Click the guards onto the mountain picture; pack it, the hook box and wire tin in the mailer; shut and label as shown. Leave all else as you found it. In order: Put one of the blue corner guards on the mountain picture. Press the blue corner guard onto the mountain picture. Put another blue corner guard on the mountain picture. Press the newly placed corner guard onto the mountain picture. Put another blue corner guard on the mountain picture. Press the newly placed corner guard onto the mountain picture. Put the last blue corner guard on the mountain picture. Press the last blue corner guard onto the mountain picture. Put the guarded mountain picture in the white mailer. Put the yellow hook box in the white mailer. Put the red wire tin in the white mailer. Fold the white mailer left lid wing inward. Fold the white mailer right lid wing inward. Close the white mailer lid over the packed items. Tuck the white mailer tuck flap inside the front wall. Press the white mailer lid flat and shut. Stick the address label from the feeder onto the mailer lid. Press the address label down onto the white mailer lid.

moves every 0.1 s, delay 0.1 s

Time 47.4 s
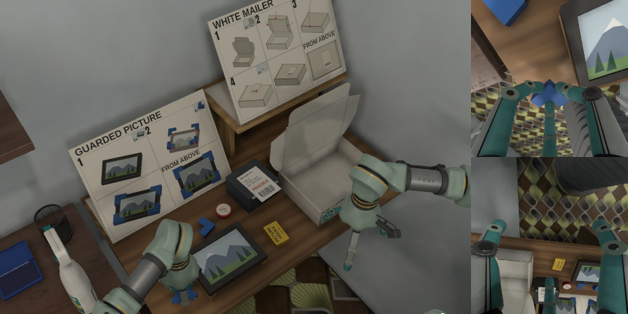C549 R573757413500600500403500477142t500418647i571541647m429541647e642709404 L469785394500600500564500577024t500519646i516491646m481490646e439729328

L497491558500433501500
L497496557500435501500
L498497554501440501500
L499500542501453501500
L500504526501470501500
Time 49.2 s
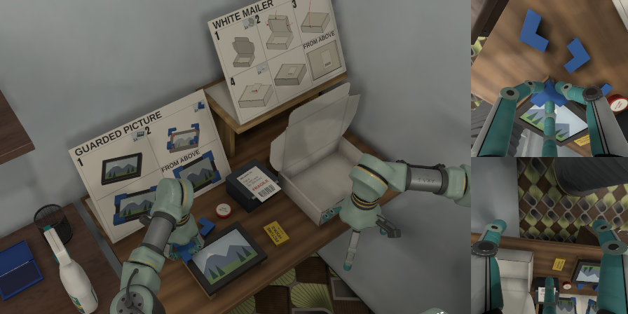C549 R573758413500600500403500477142t500418647i571541647m429541647e642709404 L466786421500600500465500594024t500519646i516491646m481490646e455732351

L499506497
L501506498
L502505498
L504503499e505507505
L505502499
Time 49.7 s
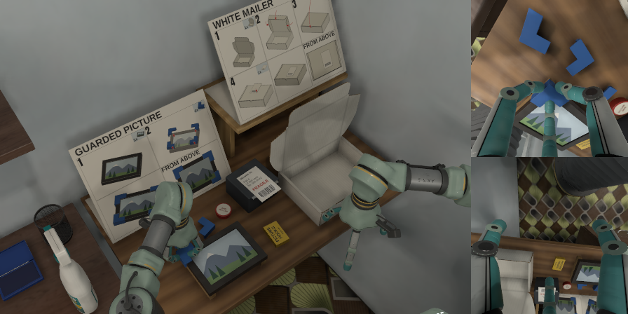C549 R573758413500600500403500477142t500418647i571541647m429541647e642709404 L466788421500600500465500594024t500519646i516491646m481490646e455733351

L506500498
L505500498t500490496i487505494m514508493
L504500498t500489495i485506493m515509492
Lm516509492
hold
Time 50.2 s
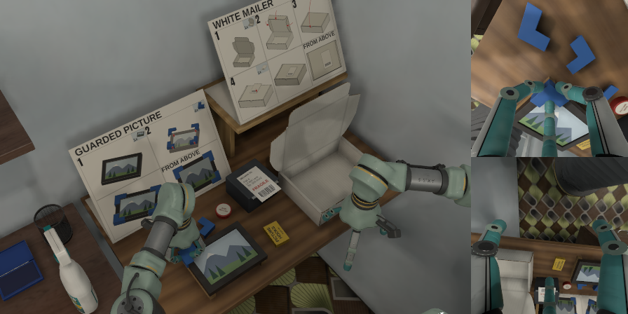C549 R573758413500600500403500477142t500418647i571541647m429541647e642709404 L467789420500600500465500594024t500519646i517491646m482490646e455735351

Lt500492497i489504496m511507495
hold
hold
Lt500496498i494502497m506504497
Lt500499500i500500499m501500500
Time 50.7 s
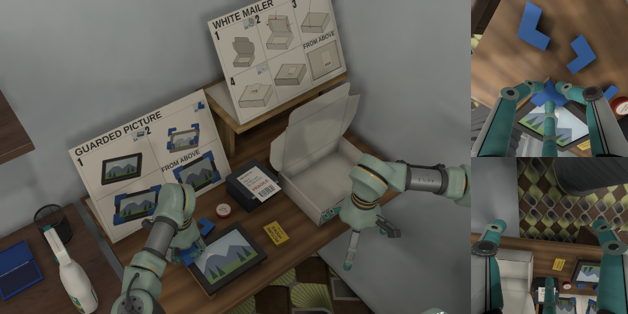C549 R573758413500600500403500477142t500418647i571541647m429541647e642709404 L467789420500600500465500594024t500520646i517491647m481490646e455735351

Lt500501500i501499500m499499500
Lt500502500i502499500m498499500
Lt500504500i503498500m497498500
Lt500505500i505497500m496498500
Lm497498500
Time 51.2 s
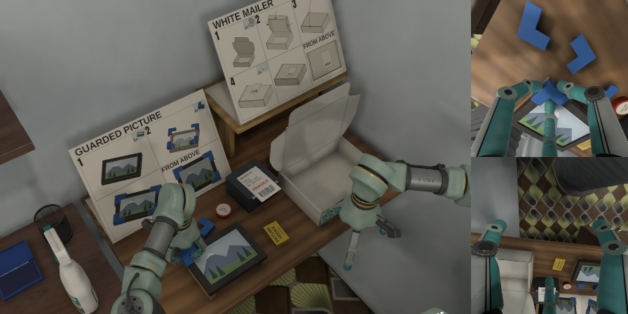C549 R573758413500600500403500477142t500418647i571541647m429541647e642709404 L468789420500600500465500594031t500523647i520489647m478488647e455735351

Lm499499500
Lt500501500i501499500
hold
L501495499
L501489499
L501486499
L500488499
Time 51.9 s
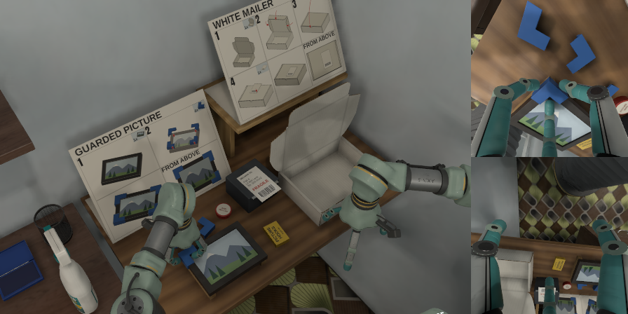C549 R573758413500600500403500477142t500418647i571541647m429541647e642709404 L468788420500600500465500594038t500527647i523487647m477487647e455734351

L496493500
L491497501
L485499502
L482500502
L483502502
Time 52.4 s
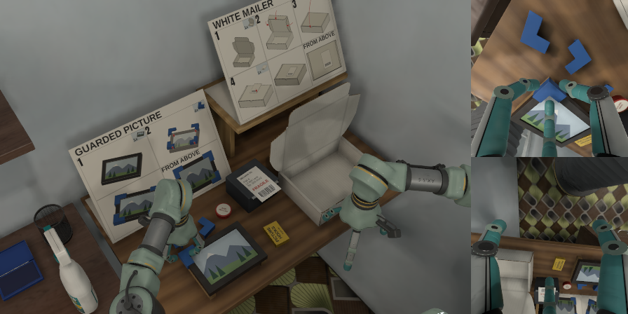C549 R573758413500600500403500477142t500418647i571541647m429541647e642709404 L465786421500600500465500594038t500527647i523487647m477487647e455732351

L489504501
L495507500
L499509499
L501512498
L500516498
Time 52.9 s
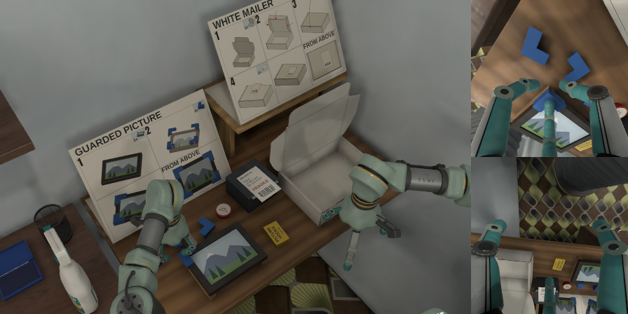C549 R573757413500600500403500477142t500418647i571541647m429541647e642709404 L461788422500600500465500594037t500527647i523487647m477487646e455733351

L499517498
L498516499m497498503
L497514499499500501500m495498505
hold
Lm493497506
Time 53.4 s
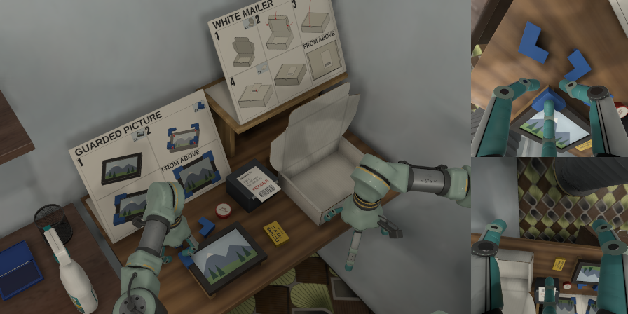C549 R574757412500600500403500477142t500418647i571541647m429541647e642709404 L462789422501600501465500594035t500527647i523487647m481488643e455734351

Lm492497507
Lm491497508
Lm490497508
Lm489497508
L494508497499501503500t500503500i503498500m484494507
